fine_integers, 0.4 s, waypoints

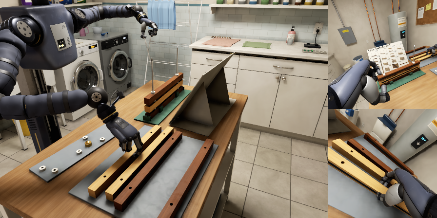R 550 -397 39, 1 0 -100, 95 -31 1, 22, tips 15 32 124, 23 69 125, 6 69 124, -10 40 59, -21 39 54. L 469 299 304, 6 -52 -85, -91 33 -26, 19, tips 17 -23 106, 17 -71 107, 7 -44 74, -10 -40 66, -21 -39 59. Base. Camera 785 -1032 550, -15 88 -46, 99 17 -1
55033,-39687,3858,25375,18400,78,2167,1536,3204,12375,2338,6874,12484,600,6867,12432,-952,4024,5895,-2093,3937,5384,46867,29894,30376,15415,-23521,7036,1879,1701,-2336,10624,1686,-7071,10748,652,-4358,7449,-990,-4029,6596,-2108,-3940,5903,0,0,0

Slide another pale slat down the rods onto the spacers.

55135,-39706,5445,25427,18408,27,672,1946,6637,10694,2137,5043,11929,531,5115,11750,-964,4017,5864,-2000,3847,5448,46932,29861,30353,15416,-23518,7026,1897,1672,-2262,10604,1711,-7101,10787,654,-4361,7374,-988,-4000,6528,-2079,-3942,5918,0,-5,-2
